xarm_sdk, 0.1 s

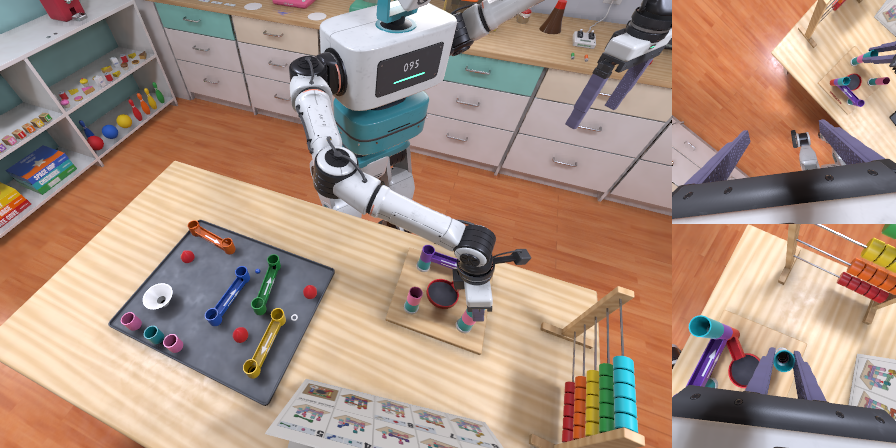R 652 -131 127, 18 23 -96, 79 -62 0, 32. L 496 245 439, 0 0 -100, 0 -100 0, 128. Base. Camera 796 -585 899, -54 30 -78, 50 87 -2
right.set_servo_cartesian([651.9, -131.3, 126.9, 179.9, -17.2, 52.1])
right.set_gripper_position(213)
left.set_servo_cartesian([495.6, 245.1, 439.2, 179.9, 0.0, 0.1])
left.set_gripper_position(850)
base.move(0.0, 0.0, 0.0)

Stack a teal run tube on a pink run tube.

right.set_servo_cartesian([651.8, -131.3, 123.9, 179.9, -17.1, 52.1])
right.set_gripper_position(313)
left.set_servo_cartesian([496.1, 245.1, 439.0, 179.9, 0.0, 0.1])
base.move(0.1, 0.0, 0.0)
